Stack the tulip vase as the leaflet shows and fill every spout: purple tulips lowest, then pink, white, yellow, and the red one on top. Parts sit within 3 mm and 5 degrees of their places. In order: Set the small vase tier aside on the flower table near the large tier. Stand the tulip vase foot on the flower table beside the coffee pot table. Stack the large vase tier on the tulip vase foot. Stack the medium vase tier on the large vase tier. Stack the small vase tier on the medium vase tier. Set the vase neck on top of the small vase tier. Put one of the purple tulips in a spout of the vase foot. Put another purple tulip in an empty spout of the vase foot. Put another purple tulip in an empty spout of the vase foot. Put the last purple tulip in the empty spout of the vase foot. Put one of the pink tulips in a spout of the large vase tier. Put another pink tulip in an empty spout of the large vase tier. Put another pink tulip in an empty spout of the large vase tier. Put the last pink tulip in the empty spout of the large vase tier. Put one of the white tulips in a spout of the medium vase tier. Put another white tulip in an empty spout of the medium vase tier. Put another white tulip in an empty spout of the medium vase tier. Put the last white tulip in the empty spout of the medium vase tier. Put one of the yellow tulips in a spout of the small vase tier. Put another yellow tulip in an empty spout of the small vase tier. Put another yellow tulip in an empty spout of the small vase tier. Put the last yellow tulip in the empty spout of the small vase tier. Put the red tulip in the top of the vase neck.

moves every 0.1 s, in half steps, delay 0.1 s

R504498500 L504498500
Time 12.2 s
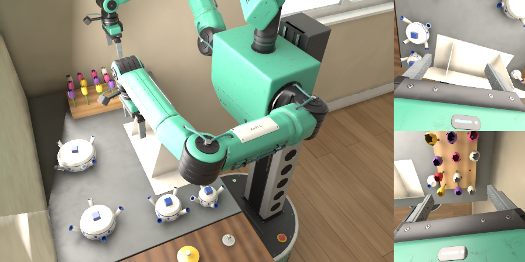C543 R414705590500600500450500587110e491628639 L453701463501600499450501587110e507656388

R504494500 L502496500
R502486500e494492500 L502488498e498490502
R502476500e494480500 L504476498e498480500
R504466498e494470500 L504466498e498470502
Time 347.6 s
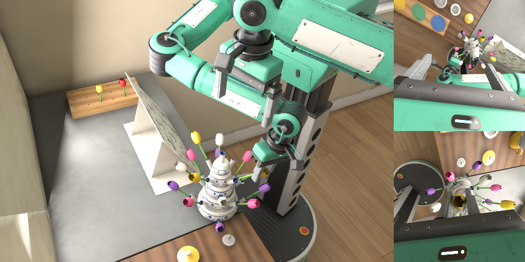C543 R547695405478598495414479454025e483628460 L525616384500600500432500573110e611583359

hold
R500498502
R497504505
R495512511499500498500
R492518515497498497500
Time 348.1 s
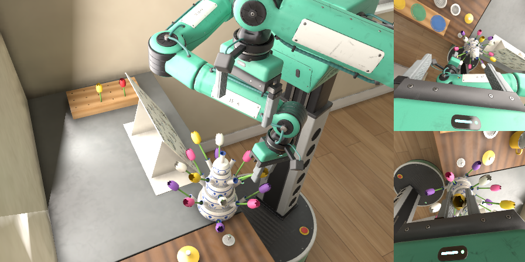C543 R547696405478598495414479454025e482628460 L525616384500600500432500573110e611583359

R488520516
R488522516498500500500
R488520516
R488520516
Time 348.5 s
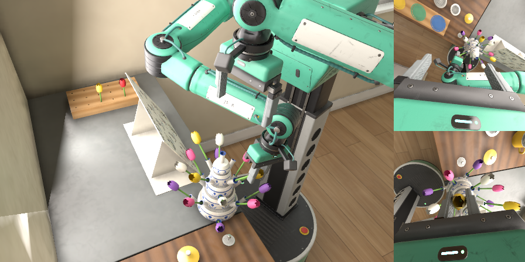C543 R544700408480598493414479454025e479631463 L525616384500600500432500573110e611583359

R488520516
R490522516
R490520516
R491514512
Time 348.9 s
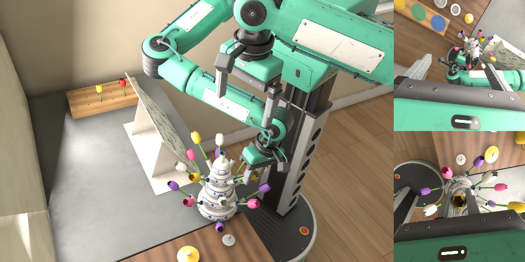C543 R542705410480598493414479454025e477634465 L525616384500600500432500573110e611583359

hold
R499500504
hold
hold
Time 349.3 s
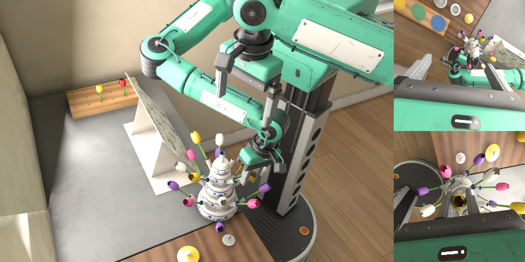C543 R541707411480598493414479454025e476635466 L525616384500600500432500573110e611583359

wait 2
R498500508
R496500507
R496500507
hold
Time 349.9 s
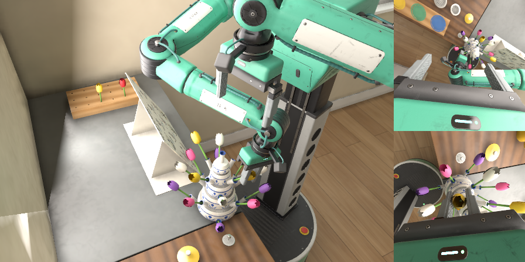C543 R541707412480598493414479454025e475635466 L525616384500600500432500573110e611583359

hold
hold
R499502504500500500517
hold
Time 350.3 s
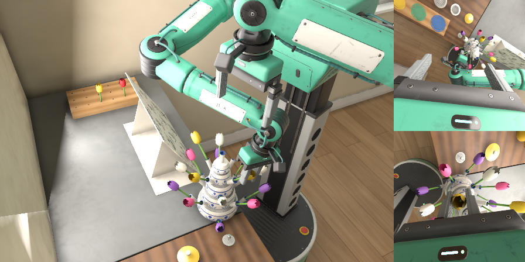C543 R540707412480598493414479454026e475635466 L525616384500600500432500573110e611583359

hold
hold
R503488503
R507472504
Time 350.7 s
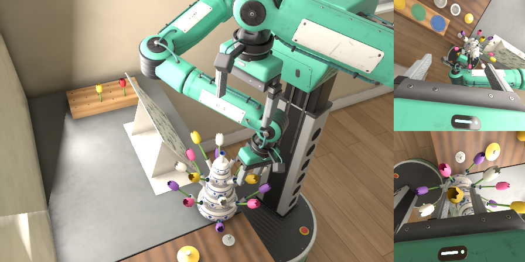C543 R540707412480598493414479454042e475635466 L525616384500600500432500573110e611583359

R509454506
R511442507
R496438517e484464506
R470444538499498498500e458464531
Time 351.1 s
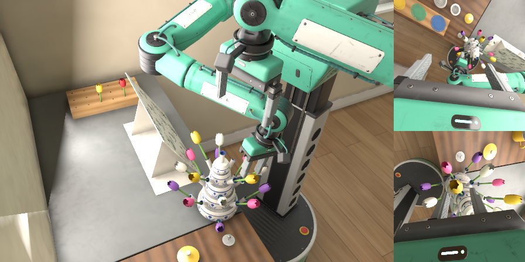C543 R542698413480598493414479454042e475631466 L525616384500600500432500573110e611583359

R442458554499496496500e432472558
R423474562498494493500
R414486566498492491500
R414490566498492491500
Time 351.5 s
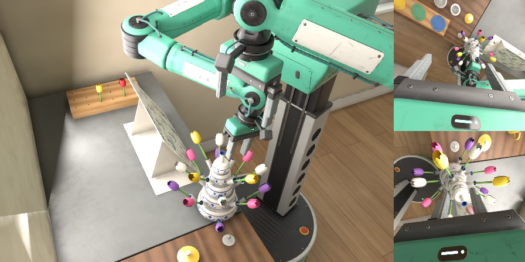C543 R529690424484598491414482452042e463625476 L525616384500600500432500573110e611584360

R416494566498494493500
R416496564498494493500
R416496564498494491500e444492622
R415496564498492491500
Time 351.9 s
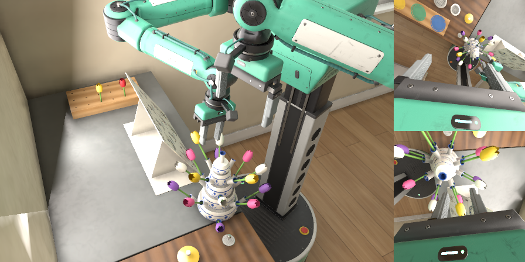C543 R510689437490599489416486447042e447625500 L525616384500600500432500573110e612584360

R414496566496492493500
R416498566496494493500
R418498566496494491500
R420498567496492491500
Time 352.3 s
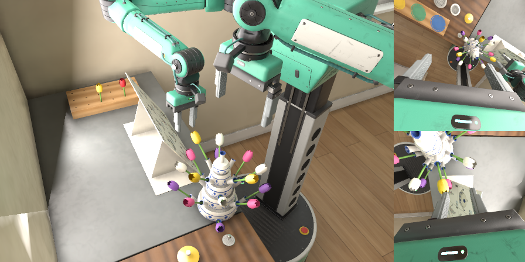C543 R492689450497599485418490443042e438624529 L524616385500600500432500573110e612583360

R418498566496492493500e502490628
R420500565496492493500
R420500565496492493500
R420502567496492493500
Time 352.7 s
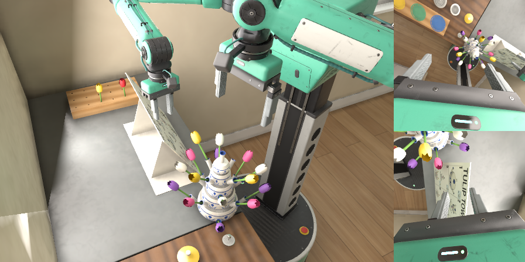C543 R474689464505598482421493439042e437623557 L524616385500600500432500573110e612584360

R419504569496492493500
R421504569496492493500
R421504569496492493500
R423508570496492493500e532494572
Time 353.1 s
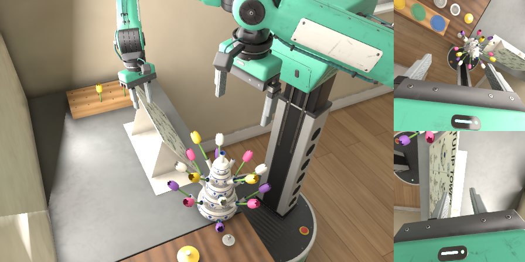C543 R456690479512597480425495434042e444623580 L524616385500600500432500573110e611584360

R425510570496492493500e530492561
R427512571494492492500
R430516576494492492500
R432518576496494493500
